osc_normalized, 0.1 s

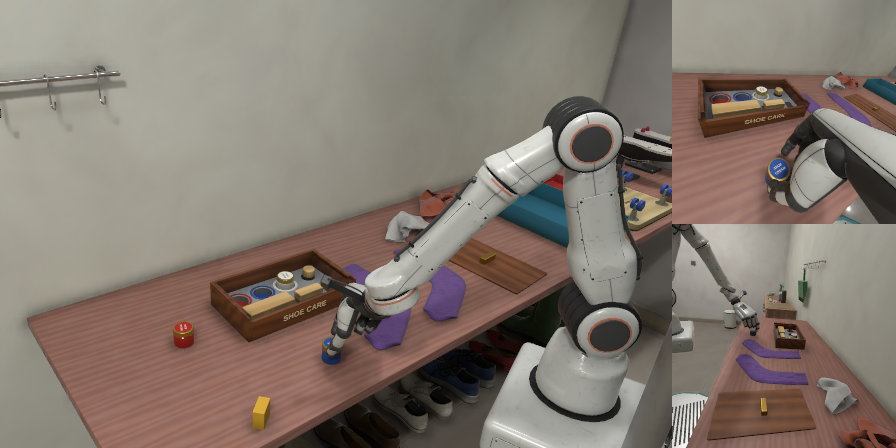R 550 94 57, 31 13 -94, 40 -92 0, 30, tips 22 31 176, 22 104 178, 9 62 104, -14 57 93, -30 55 84. Camera 63 1028 871, 43 -79 -45, -86 -51 7

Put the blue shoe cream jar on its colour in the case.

[-0.001, 0.003, -0.025, 0.000, 0.000, 0.000, 0.65, 0.000, 0.043, -0.011, 0.002, -0.045, -0.010, 0.000, 0.000, -0.016, 0.000, -0.005, -0.011, 0.000, 0.000, -0.016]
